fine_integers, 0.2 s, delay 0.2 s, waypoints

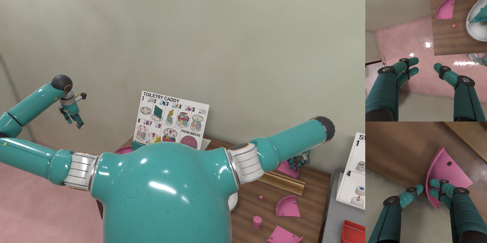R 440 -627 785, 17 -6 -98, -6 100 -7, 13, tips 0 -15 146, 12 16 147, -12 14 147. L 429 407 1099, 33 12 -94, -62 -72 -31, 30, tips 0 24 146, 12 -23 147, -12 -23 147. Base. Camera -600 -54 1753, 84 -1 -55, -3 -100 -3
43964,-62709,78469,-1028,29703,-977,1261,0,-1479,14567,1152,1557,14675,-1151,1428,14667,42900,40721,109889,-26868,10448,-3908,2990,0,2423,14569,1152,-2277,14658,-1152,-2277,14658,0,0,0

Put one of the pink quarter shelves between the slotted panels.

43958,-62713,78488,-1070,29687,-982,30,0,-687,14569,1152,616,14691,-1152,683,14681,42895,40717,109911,-26869,10450,-3908,3016,0,2375,14581,1152,-2271,14694,-1151,-2271,14694,-41,-21,-3
